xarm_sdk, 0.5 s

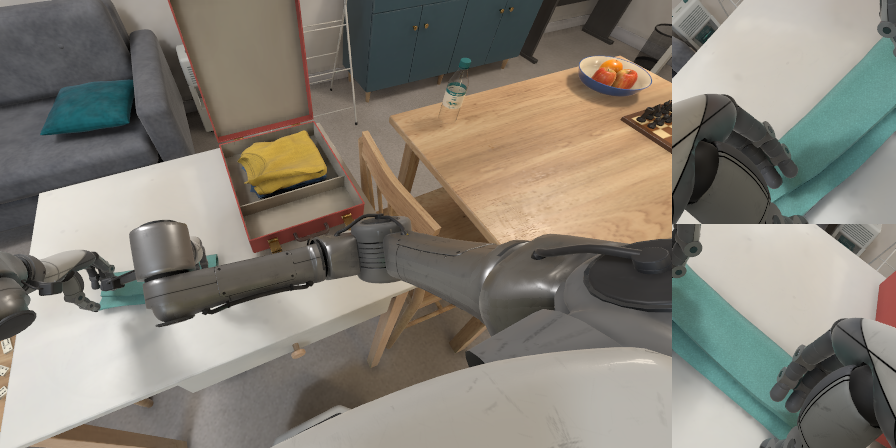R 524 115 64, -18 5 -98, 98 -5 -18, 32, tips 15 27 134, 25 75 135, 7 74 135, -11 75 131. L 573 289 63, -19 3 -98, -89 41 18, 32, tips 15 -26 134, 25 -75 136, 6 -75 135, -11 -75 131. Base. Head -24 53. Camera 123 -28 683, 54 -25 -80, -41 -91 0
right.set_servo_cartesian([523.7, 115.5, 63.9, -169.6, -2.3, 86.6])
right.set_gripper_position(259)
right.move_thumb(14.6, 26.8, 134.2)
right.move_index(25.0, 74.8, 135.2)
right.move_middle(6.6, 74.4, 135.0)
right.move_ring(-11.4, 75.1, 131.0)
left.set_servo_cartesian([573.2, 289.1, 63.2, 169.4, -2.8, -114.1])
left.set_gripper_position(264)
left.move_thumb(14.6, -26.3, 134.2)
left.move_index(24.7, -74.9, 135.6)
left.move_middle(6.4, -74.5, 134.8)
left.move_ring(-11.3, -75.5, 131.5)
base.move(0.0, 0.0, 0.0)
head.move(-24.3, 53.3)

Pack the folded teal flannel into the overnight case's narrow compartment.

right.set_servo_cartesian([524.0, 112.8, 79.8, -172.7, -1.7, 102.9])
right.move_thumb(14.8, 26.1, 134.4)
right.move_ring(-11.3, 74.8, 130.8)
left.set_servo_cartesian([573.9, 290.8, 78.5, 172.6, -2.3, -129.9])
left.set_gripper_position(266)
left.move_thumb(14.9, -26.3, 134.2)
left.move_index(24.4, -74.9, 135.6)
left.move_ring(-11.3, -75.7, 131.4)
base.move(-0.2, 0.0, 0.0)
